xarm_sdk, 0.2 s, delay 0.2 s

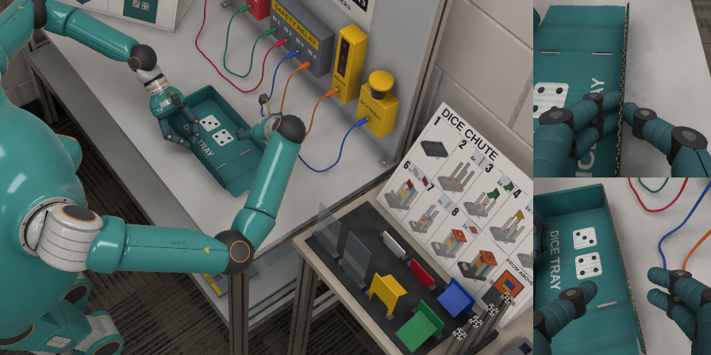R 600 -58 89, 11 69 -72, 99 -16 0, 47, tips 0 -32 145, 12 31 146, -12 32 147. L 463 39 29, 8 -72 -69, -100 -5 -6, 0, tips 0 6 145, 12 -7 146, -12 -6 146. Base. Camera -88 -1018 1527, 35 46 -81, 82 -58 3
right.set_servo_cartesian([600.2, -57.7, 88.9, -179.8, -44.2, 80.7])
right.set_gripper_position(314)
right.move_thumb(0.0, -32.1, 145.4)
right.move_index(11.5, 31.5, 146.4)
right.move_middle(-11.5, 31.5, 146.6)
left.set_servo_cartesian([462.6, 38.6, 29.3, -175.0, -45.8, -90.8])
left.set_gripper_position(0)
left.move_thumb(0.0, 6.4, 144.6)
left.move_index(11.5, -6.7, 146.0)
left.move_middle(-11.5, -6.0, 145.8)
base.move(0.0, 0.0, 0.0)

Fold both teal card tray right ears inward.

right.set_servo_cartesian([603.0, -80.0, 74.6, -179.8, -44.3, 81.3])
right.set_gripper_position(256)
right.move_thumb(0.0, -27.6, 144.9)
right.move_index(11.5, 28.5, 145.9)
right.move_middle(-11.5, 28.0, 146.1)
left.set_servo_cartesian([462.3, 40.0, 23.7, -175.2, -45.5, -90.6])
left.move_thumb(0.0, -17.9, 129.2)
left.move_index(11.5, 12.4, 136.3)
left.move_middle(-11.5, 12.2, 136.2)
base.move(0.1, -0.1, 0.0)
